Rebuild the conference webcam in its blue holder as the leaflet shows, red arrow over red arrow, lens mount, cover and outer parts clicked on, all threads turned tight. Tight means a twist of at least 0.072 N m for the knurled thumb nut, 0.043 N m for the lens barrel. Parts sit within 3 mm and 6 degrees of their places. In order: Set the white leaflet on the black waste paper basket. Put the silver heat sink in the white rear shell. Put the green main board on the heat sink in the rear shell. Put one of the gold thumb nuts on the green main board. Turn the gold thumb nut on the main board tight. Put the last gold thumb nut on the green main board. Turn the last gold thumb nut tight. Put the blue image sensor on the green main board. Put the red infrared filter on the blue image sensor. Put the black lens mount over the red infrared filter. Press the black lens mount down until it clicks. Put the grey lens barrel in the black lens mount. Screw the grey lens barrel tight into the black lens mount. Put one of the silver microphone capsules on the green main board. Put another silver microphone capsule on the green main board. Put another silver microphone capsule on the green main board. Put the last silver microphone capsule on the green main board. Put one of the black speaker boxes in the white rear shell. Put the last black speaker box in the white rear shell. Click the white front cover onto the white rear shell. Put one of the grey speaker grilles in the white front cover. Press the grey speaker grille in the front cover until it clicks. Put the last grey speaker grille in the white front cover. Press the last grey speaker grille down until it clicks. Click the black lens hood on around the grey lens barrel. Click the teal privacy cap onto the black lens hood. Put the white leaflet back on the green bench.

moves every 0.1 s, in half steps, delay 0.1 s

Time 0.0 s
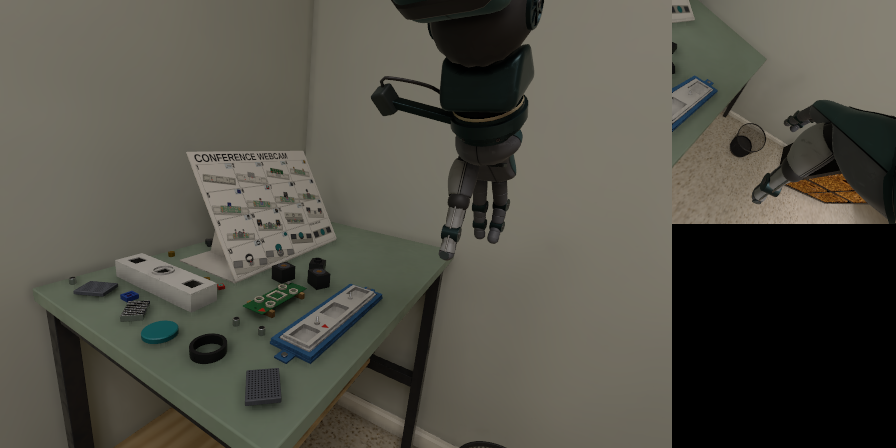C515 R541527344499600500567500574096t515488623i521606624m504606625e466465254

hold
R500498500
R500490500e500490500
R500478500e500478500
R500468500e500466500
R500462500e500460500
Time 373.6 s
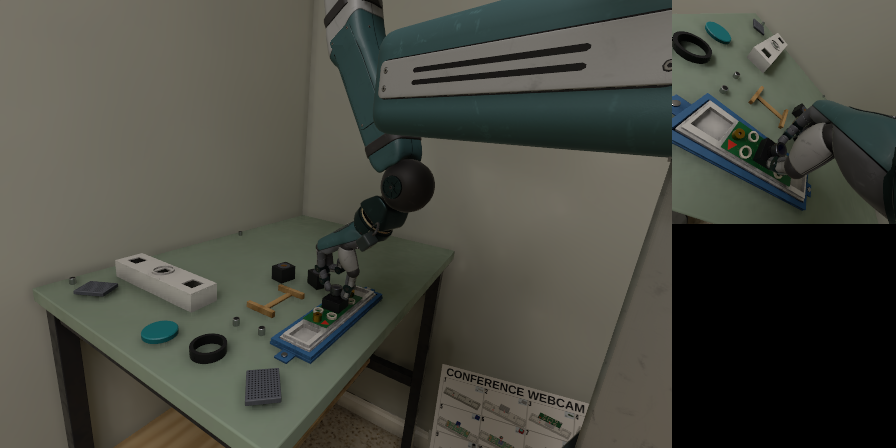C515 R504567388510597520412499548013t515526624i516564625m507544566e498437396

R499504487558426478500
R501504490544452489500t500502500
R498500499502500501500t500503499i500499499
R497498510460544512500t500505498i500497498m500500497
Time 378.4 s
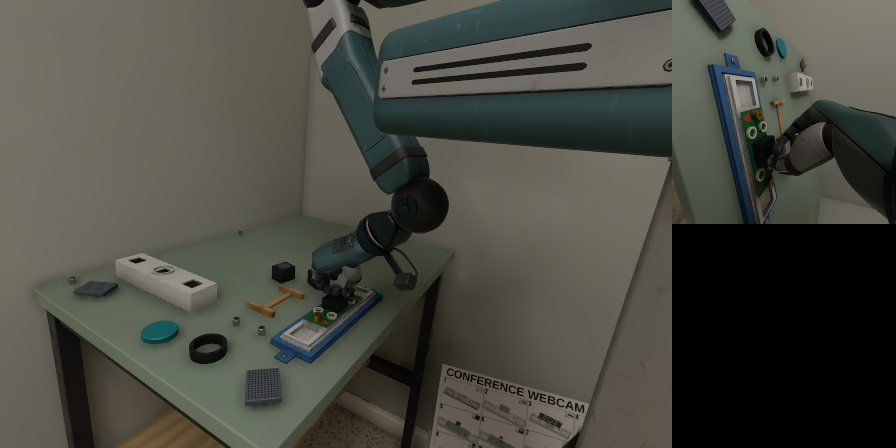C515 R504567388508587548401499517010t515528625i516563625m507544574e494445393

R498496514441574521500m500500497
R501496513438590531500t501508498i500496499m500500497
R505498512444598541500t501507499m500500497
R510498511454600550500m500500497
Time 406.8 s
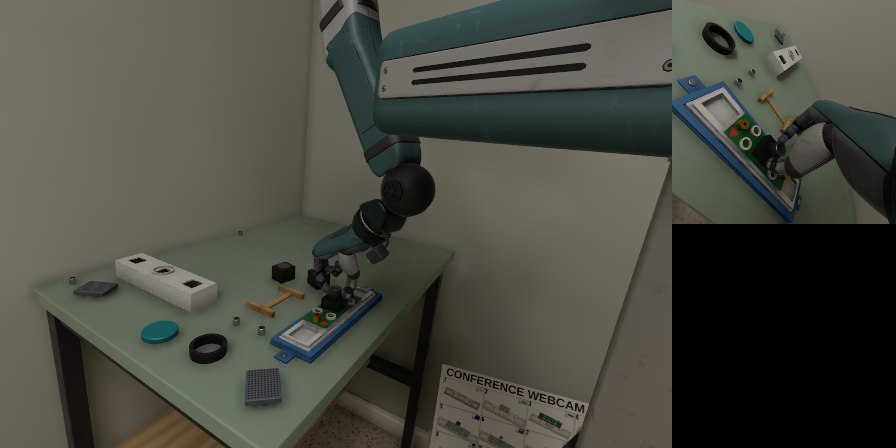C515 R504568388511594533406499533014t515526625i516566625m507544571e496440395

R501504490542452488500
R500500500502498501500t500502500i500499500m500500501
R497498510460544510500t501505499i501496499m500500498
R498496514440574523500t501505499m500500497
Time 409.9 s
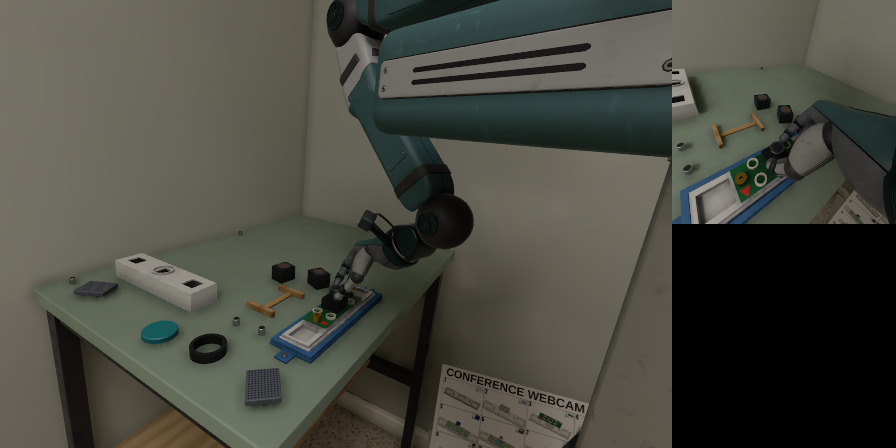C515 R506567388450586498491497600018t515524624i516570625m506543574e504454404

R496498501507476475500t500503500i500498500m500500499
R494500500507474475500t500501500i500499500m500500501
R494500500508474477500t500503500i500498500m500500499
R494500500508472477500t500499500i500502500m500500501
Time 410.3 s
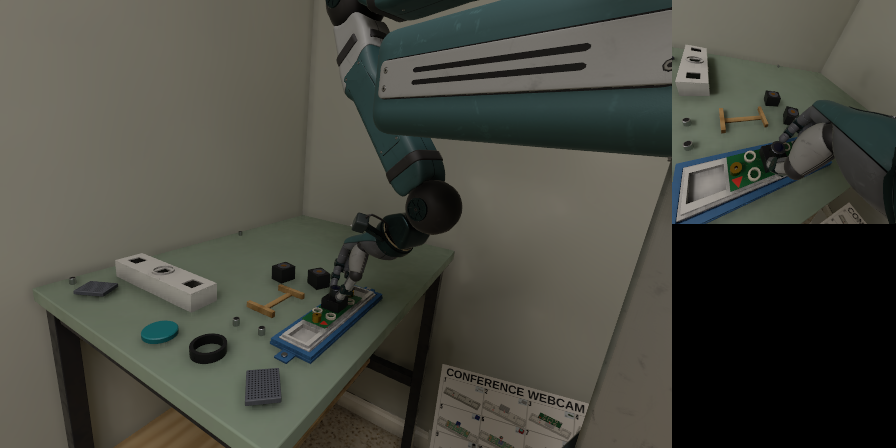C515 R505567388467594495472495596016t515525624i516569625m506543574e503447403

R494498500508472477500t500503500i500498500m500500499
R496498501508472479500t500504499i500496499m500500497
R496500499508472479500
R494500498506472479500t500497501i500501501m500500501
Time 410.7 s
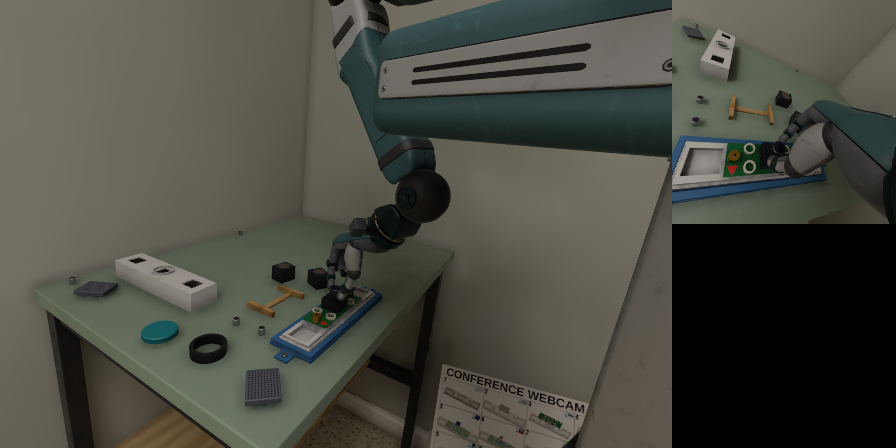C515 R505567388484599496452495587011t516529623i516566624m506543571e502441401

R494500500505474481500i499503501
R496500501506478485500
R498500499503484488500
R498500499502488492500
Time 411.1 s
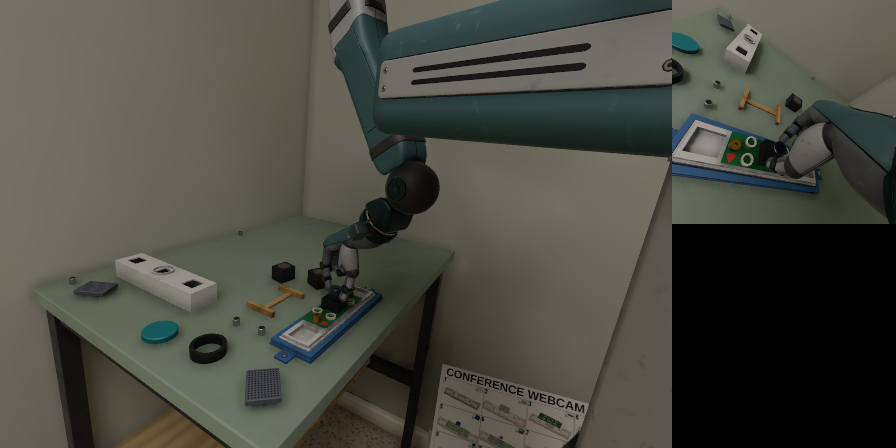C515 R505567388496600498438499578016t515525625i515569625m506543574e501436399

R498500499501494496500
hold
hold
hold
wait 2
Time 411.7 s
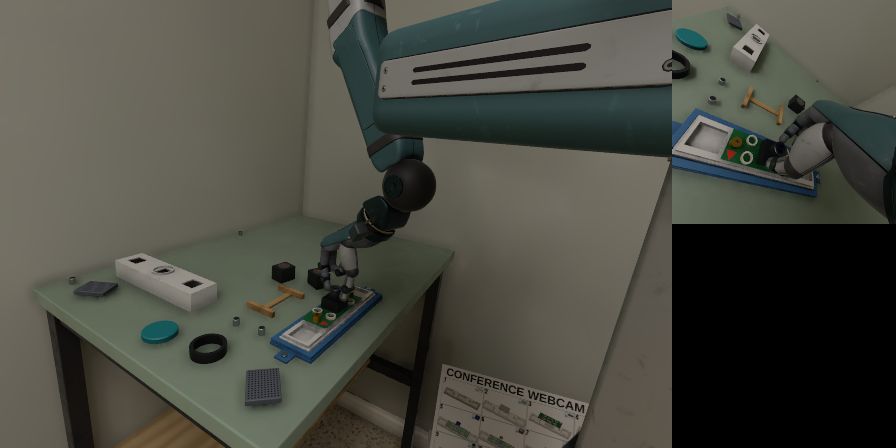C515 R505567388498600499436500576017t515525625i515569625m506543574e501436398

hold
R500500500501496498500
R501500498503494497500
hold
R500500500502496499500
hold
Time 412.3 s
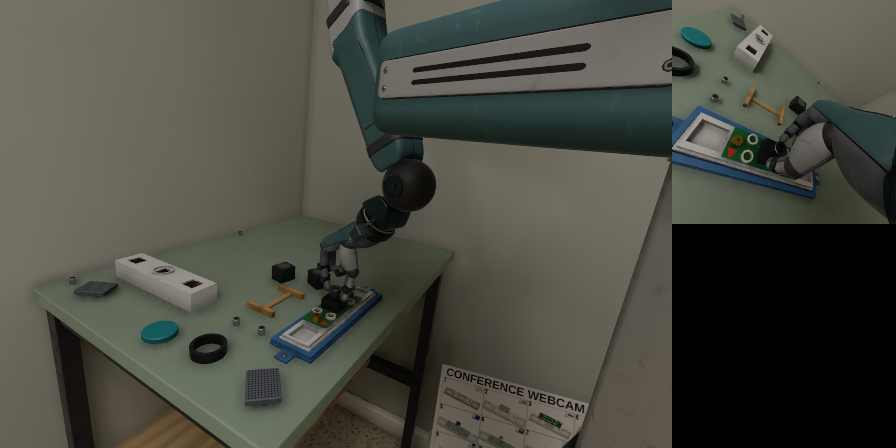C515 R505567388500600500433500574017t515525625i515569625m506543574e501436398

Rt500507500i500495500
hold
Ri500495500
Rt500502500i500499500
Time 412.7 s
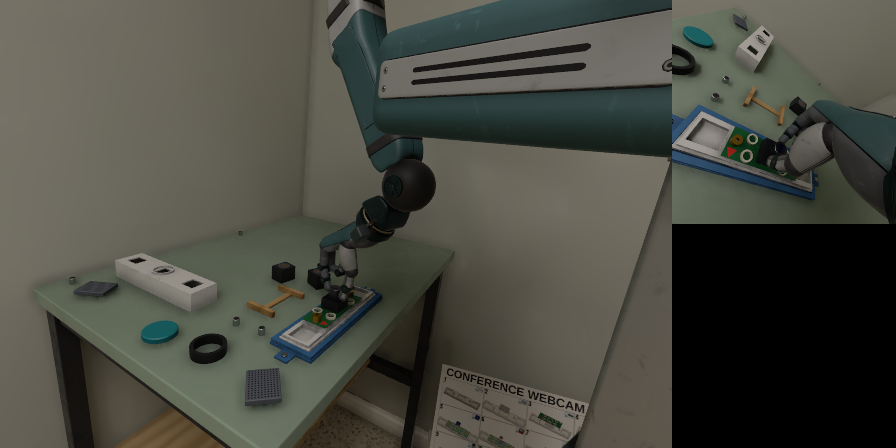C515 R505567388500600501432500574009t515530625i515566625m506543574e500436398

Rt500505498i501496499
Rt500509497i501492498m500500497
Rt501511497i502490497
Rt501509497i501490497m500500497
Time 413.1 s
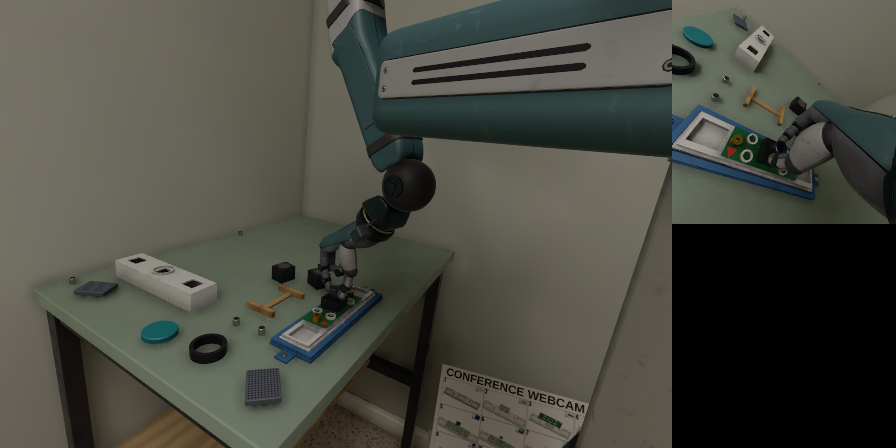C515 R505567388500600501432500574007t515532624i515564625m506543572e500436398

Rm500500497
Rm500500497
Rm500500497
Rm500500497
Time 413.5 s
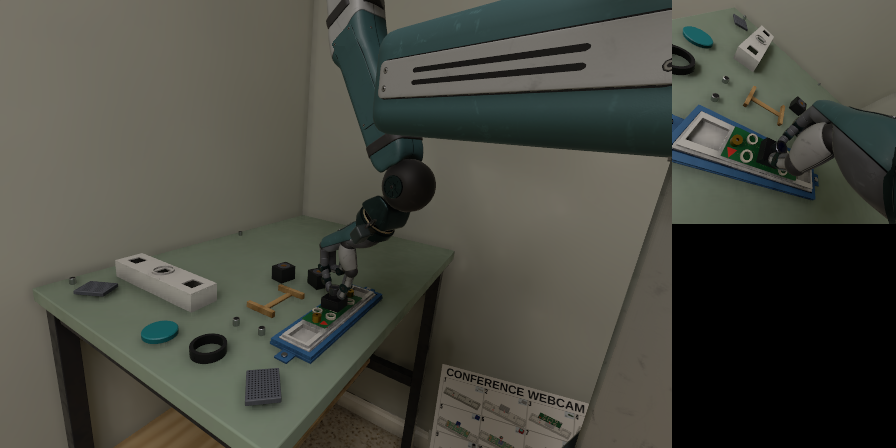C515 R505567388500600501432500574007t515532624i515564625m507544568e500436398

hold
R500496500m500500497
R500492500
hold
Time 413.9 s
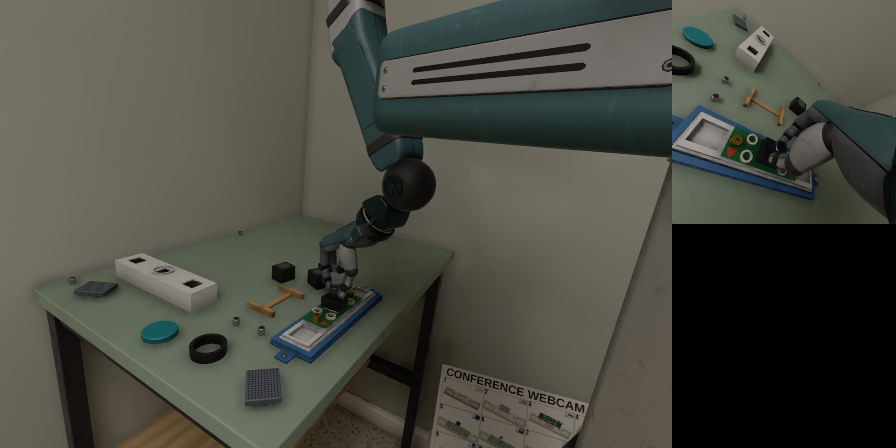C515 R505567388500600501432500574007t515532624i515564625m507544565e501435398

R501496498m500501498
hold
hold
hold
hold
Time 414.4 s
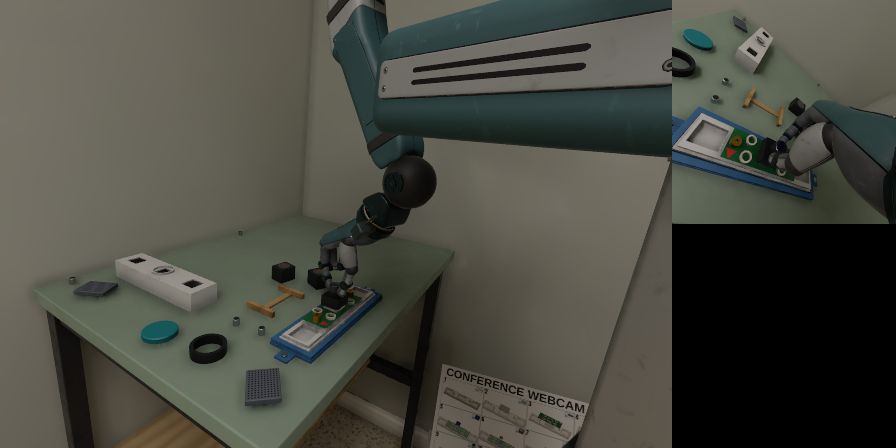C515 R505566388500600500432500574007t515532624i515564625m507545563e501434398

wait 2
R500504500
R502506501
R502506501
R501504498
hold
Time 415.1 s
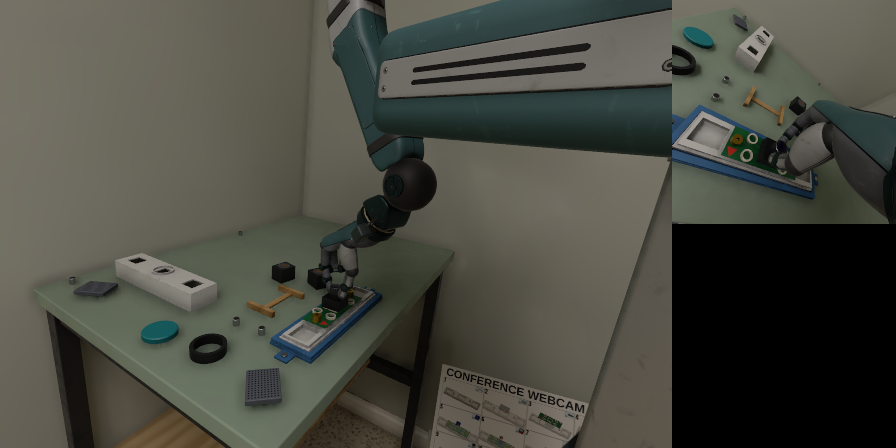C515 R505567388500600501432500574007t515532624i515564625m507545563e500436398

hold
hold
Rt502518494i503482494m500500501
Rt504530488i506471487
R500502500t505535484i507466483
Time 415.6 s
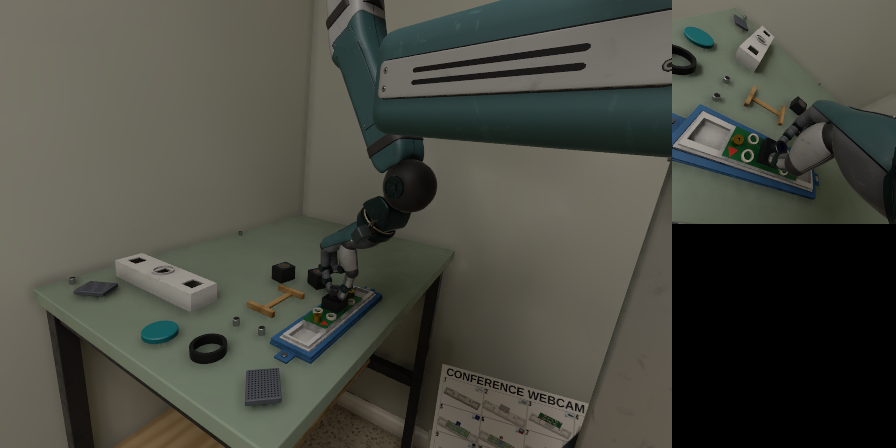C515 R505567388500600501432500574006t515533624i515563625m507545563e500436398

R502508499i507466483
R502512499m500501499
R503514497t504534483
R503516497i507465483
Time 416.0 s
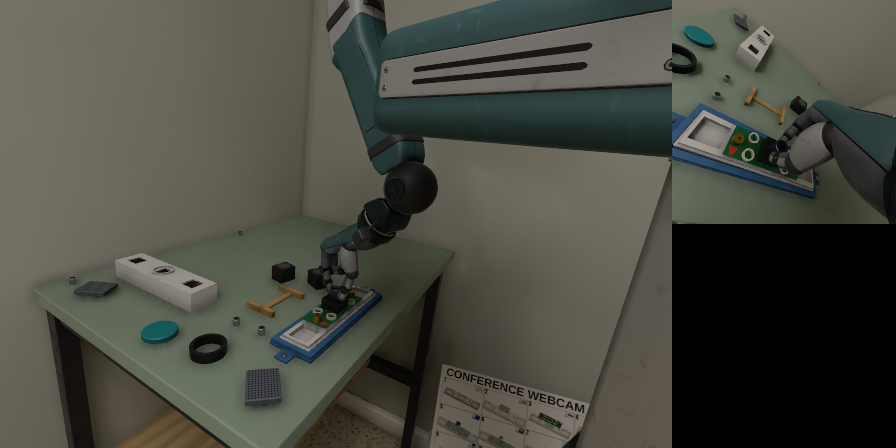C515 R505568387500600501432499574005t516534624i515563625m507545563e500437398

hold
hold
R500506500
R498498501
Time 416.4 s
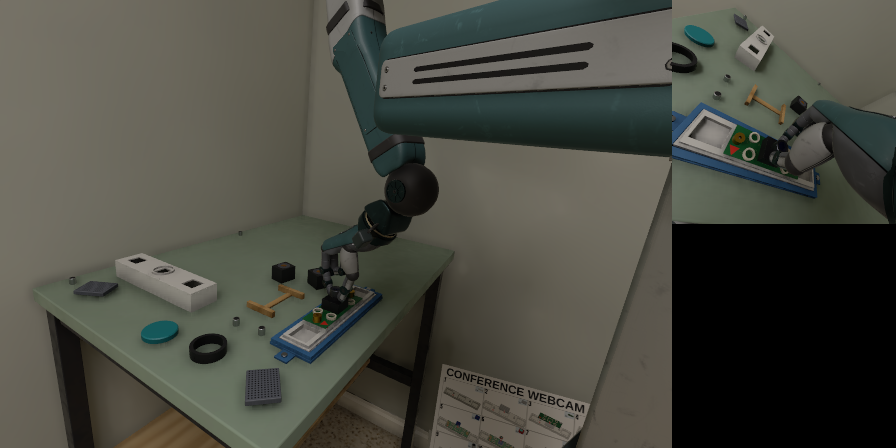C515 R505568387499600501433499574005t516534623i515564625m507545563e500437398

R498494501
R498492499
R500492500
hold
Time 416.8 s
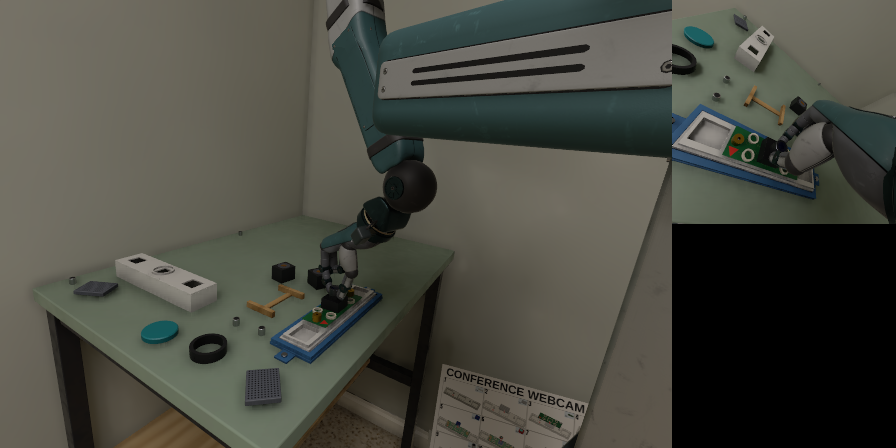C515 R505567387500600501432499574006t515534624i515563625m507545563e500436398

hold
hold
hold
R500504500
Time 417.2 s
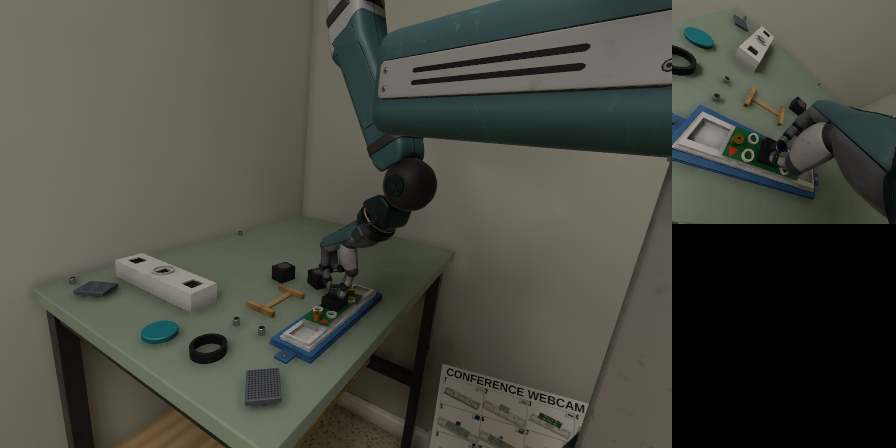C515 R505567388500600500432500574006t516534624i515563625m507545563e500435398

R500510500
hold
hold
Rt503527489i505473489
Rt501510497i502490497
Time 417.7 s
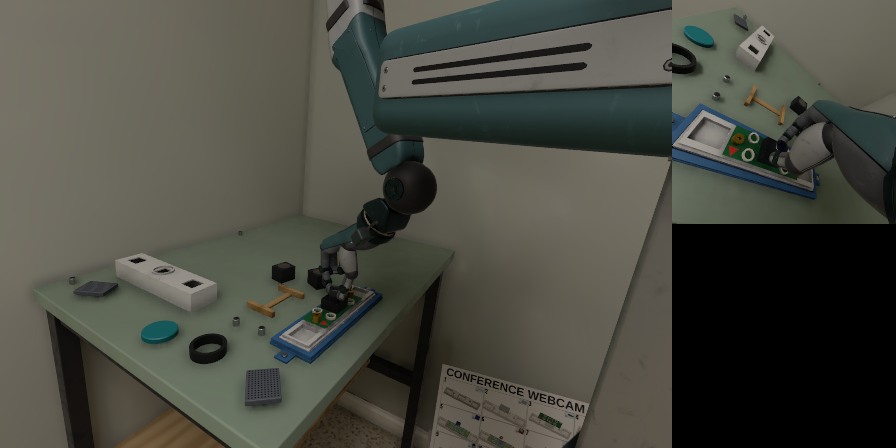C515 R505568388500600501432499574006t515533624i515564625m507545563e500437398

Rt500499500i500501500
Rt500497500i500503500
Rt500496500i500505500
Rt500493500i500505500m500498504
Rm500498507
